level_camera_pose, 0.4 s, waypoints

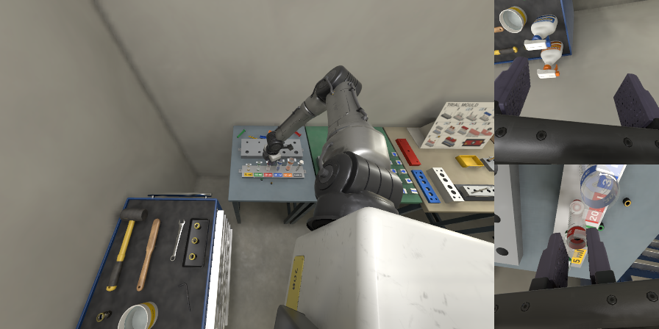R 130 789 489, 0 100 0, 41 0 -91, 23. L -326 246 -470, 0 100 0, -32 0 -95, 94. Base. Head -71 60. Camera 920, 0 86 51, 100 0 0
R532697372500600500541500409023 L419562133500600500468500405094 B500500500 E500500

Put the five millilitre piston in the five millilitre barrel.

R532697372500600500541500409027 L419562132 E501500
